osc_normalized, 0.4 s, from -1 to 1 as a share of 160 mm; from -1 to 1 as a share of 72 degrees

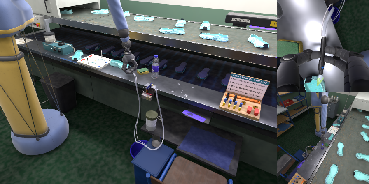R 61 -981 794, 2 -11 -99, -53 84 -11, 6, tips 0 -16 157, 15 13 159, -15 13 159. Base. Camera -1419 -1101 1562, 83 3 -55, 4 -100 1

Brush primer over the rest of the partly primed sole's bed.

[0.404, 0.067, 0.261, -0.120, 0.179, 0.145, 1.00, 0.000, 0.000, 0.000, 0.000, 0.000, 0.000, 0.000, 0.000, 0.000, 0.000, 0.000, 0.000]
